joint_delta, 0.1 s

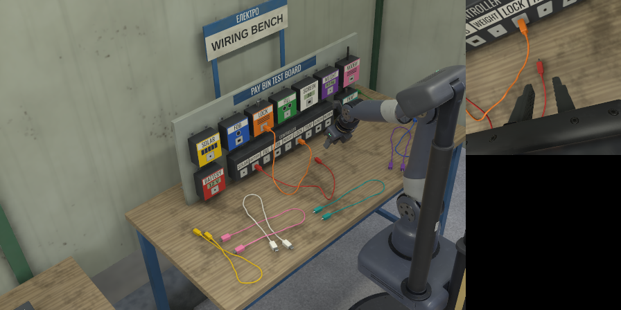R joints 7 8 107 2 36 -4, 483 -45 117, 50 -4 -86, -7 -100 1, 31. Torso joints 405. Base. Camera -602 1150 1242, 67 -46 -58, -62 -78 -8

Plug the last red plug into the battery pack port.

R460567495380447715500
